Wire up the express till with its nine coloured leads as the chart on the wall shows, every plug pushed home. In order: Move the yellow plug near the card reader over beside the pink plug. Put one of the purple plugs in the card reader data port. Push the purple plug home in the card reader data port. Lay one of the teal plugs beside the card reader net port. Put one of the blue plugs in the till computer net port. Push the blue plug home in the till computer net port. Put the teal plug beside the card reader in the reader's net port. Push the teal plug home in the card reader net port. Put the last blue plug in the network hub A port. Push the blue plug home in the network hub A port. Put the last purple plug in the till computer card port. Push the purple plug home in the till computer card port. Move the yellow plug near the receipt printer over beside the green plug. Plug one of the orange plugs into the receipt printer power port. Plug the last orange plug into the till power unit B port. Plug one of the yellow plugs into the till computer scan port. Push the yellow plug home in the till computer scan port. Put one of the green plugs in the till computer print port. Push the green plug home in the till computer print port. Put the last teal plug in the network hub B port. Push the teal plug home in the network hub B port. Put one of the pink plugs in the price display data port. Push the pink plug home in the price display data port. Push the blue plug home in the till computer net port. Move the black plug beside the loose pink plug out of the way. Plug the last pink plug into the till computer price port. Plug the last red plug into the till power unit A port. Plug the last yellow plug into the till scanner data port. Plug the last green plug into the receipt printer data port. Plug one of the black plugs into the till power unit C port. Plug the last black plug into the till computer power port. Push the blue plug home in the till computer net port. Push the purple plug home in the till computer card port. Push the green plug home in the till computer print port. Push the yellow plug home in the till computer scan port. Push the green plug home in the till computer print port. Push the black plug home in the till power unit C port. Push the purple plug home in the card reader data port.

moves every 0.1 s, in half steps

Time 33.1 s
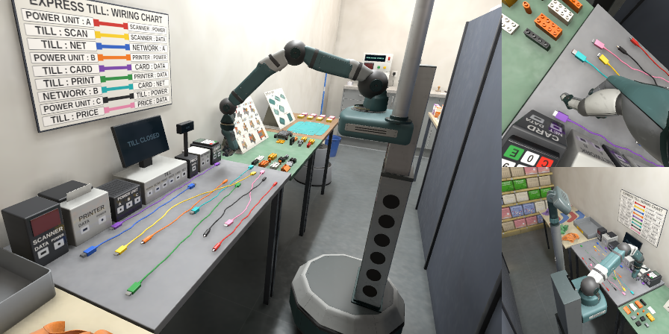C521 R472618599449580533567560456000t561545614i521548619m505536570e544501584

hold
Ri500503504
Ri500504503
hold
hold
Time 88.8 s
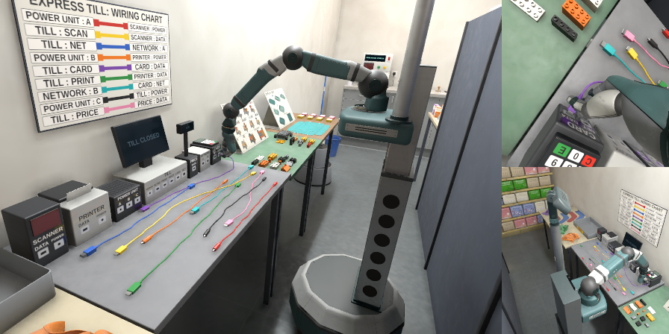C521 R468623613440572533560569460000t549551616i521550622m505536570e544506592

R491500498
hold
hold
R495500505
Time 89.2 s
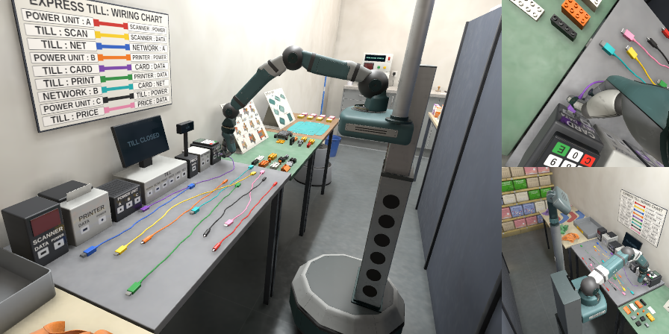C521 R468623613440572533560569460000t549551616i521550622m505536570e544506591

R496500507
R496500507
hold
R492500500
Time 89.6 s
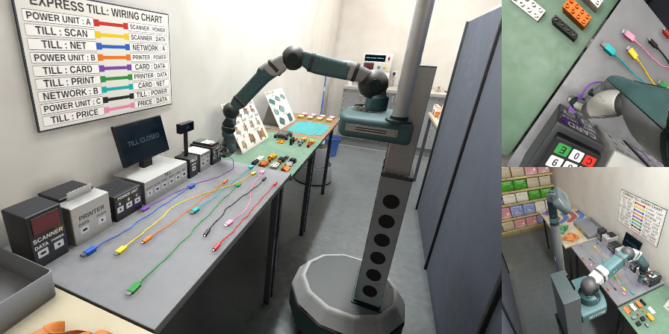C521 R468623613440572533560569460000t549551616i521550622m505536570e544506592

R491500498
hold
hold
hold
R495500503
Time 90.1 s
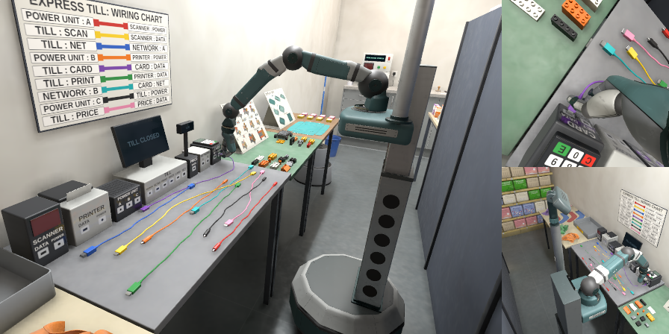C521 R468623613440572533560569460000t549551616i521550622m505536570e544506592

hold
hold
hold
R493500504500498502500
R493500504500496502500
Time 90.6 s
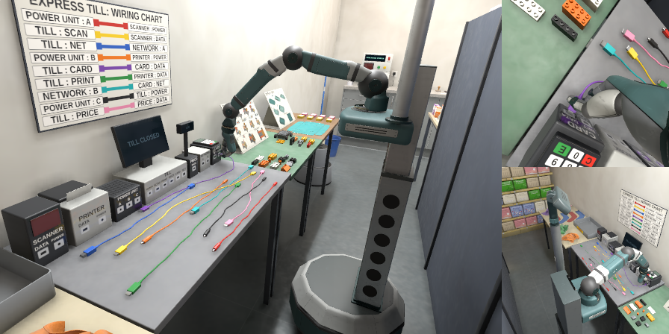C521 R468623613439572533560569460000t549551616i521550622m505536570e544506592

hold
R493500504
R491500504
hold
R490500502
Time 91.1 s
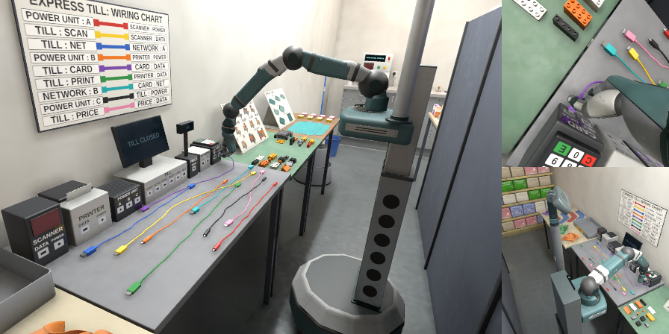C521 R468623613439572533561569461000t549552616i521550622m505536570e544506592

hold
R490500502
R490500502
hold
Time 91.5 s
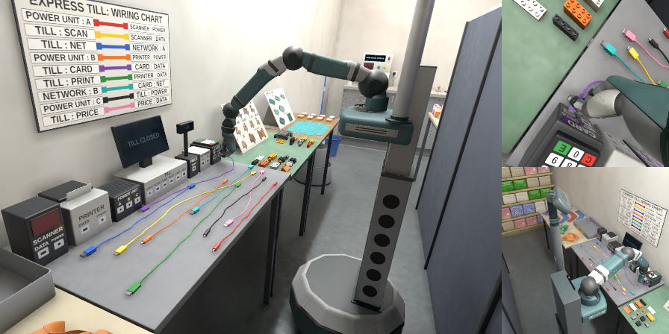C521 R468623613439572533561569461000t549552615i521550622m505536570e544506592

R491500504
hold
hold
R491502504500496500500
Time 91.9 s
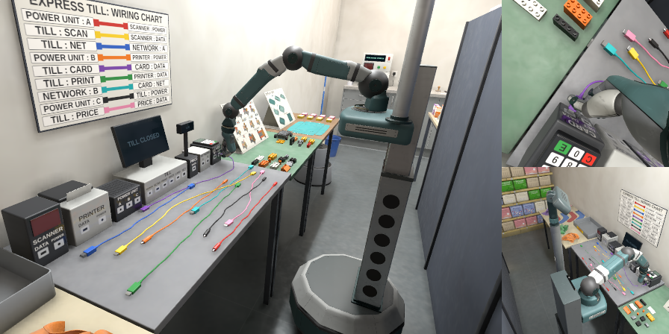C521 R468623613439572533561569461000t549553615i521550622m505536570e544506592

hold
R493500504
R493500504500498502500
hold
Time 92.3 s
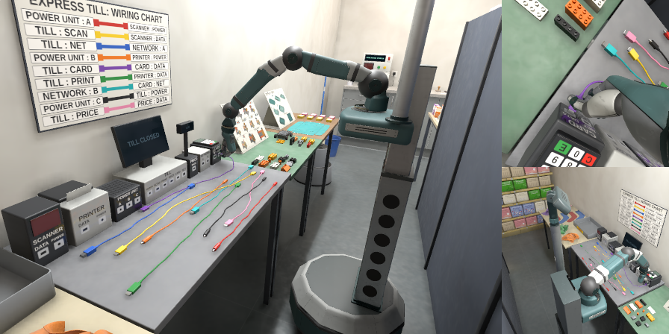C521 R468623613439572532561569461000t549553615i521550622m505536570e544506592

R491500504
R490500502
R490500500
hold
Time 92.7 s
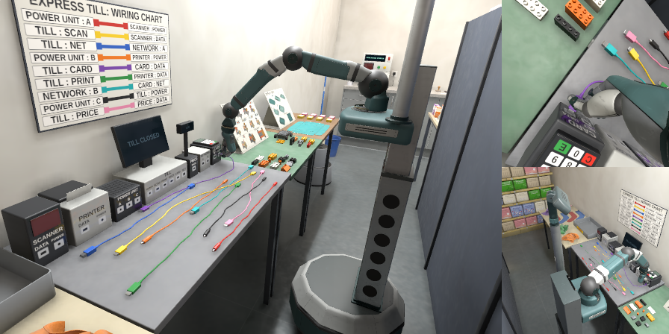C521 R467623613439572532561569461000t549553615i521550622m505536570e544506592

hold
hold
R493500504
hold
hold
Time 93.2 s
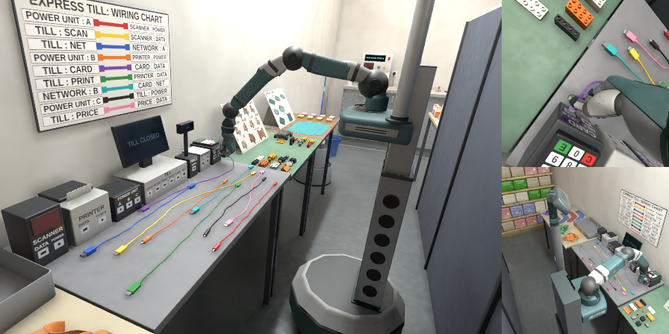C521 R468623613439572532561569461000t549553615i521550622m505536570e544506592

hold
R494502501
R496502501
R496502499
R495502497
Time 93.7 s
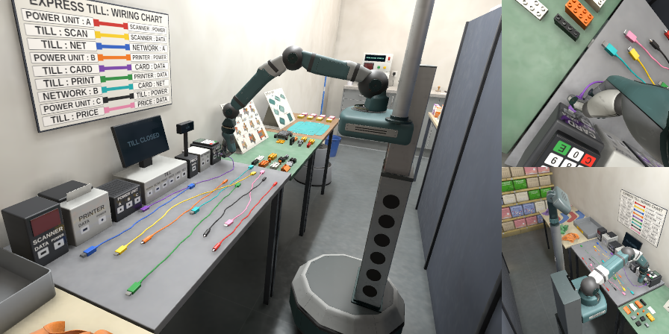C521 R468624613439572532561569462000t550553615i521549622m505536570e544506592

hold
R494500500
R495500505
R496500507
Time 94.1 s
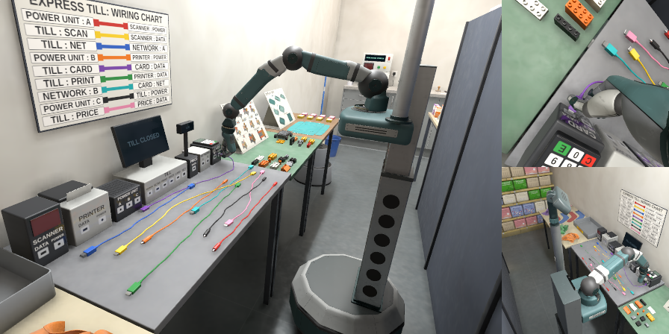C521 R468624613439572532561569462000t549552615i521549622m505536570e544506592

R496498507
R495496505
R492496500
R491498496
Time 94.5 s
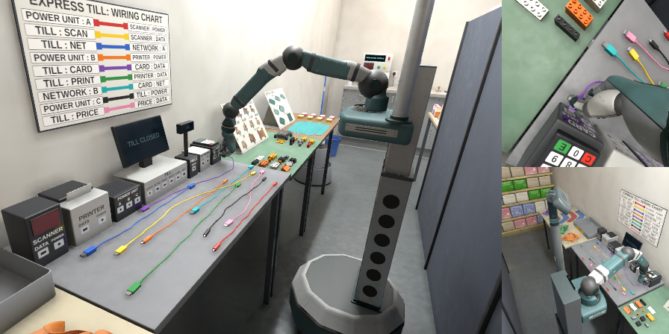C521 R468623613439572532561569462000t549553615i521550622m505536570e544506592

R491500498
hold
R495502503
R496502507
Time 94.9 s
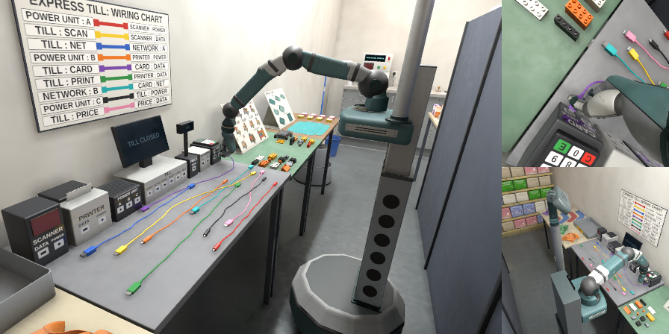C521 R468623613439572532561569461000t549553615i521550622m505536570e544506592

hold
hold
R493502504
R492502502
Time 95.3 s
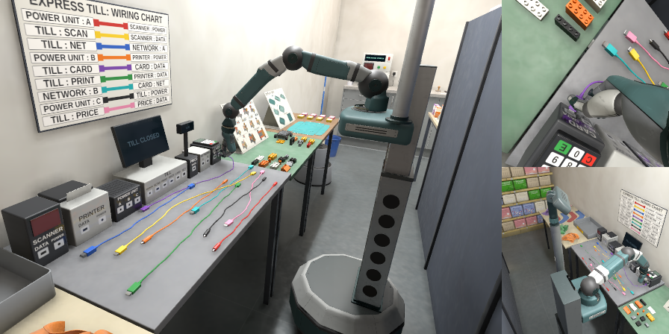C521 R468623613439572532561569462000t549553615i521549622m505536570e544506592

R492500502
R492500502
hold
hold
R490500502499498496500
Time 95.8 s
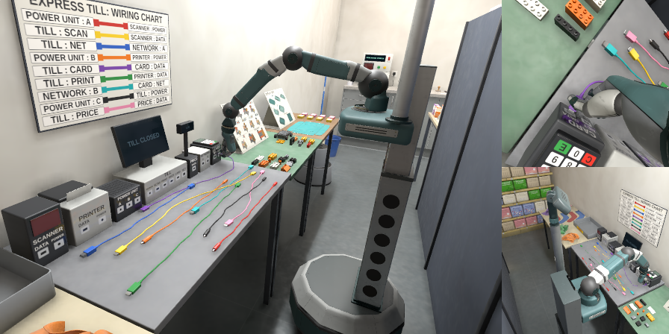C521 R468623613439572532561569462000t549553615i521549622m505536570e544506592

R490500502498498492500
R490500502498498490500
R491500504498500490500
R491502504498500490500
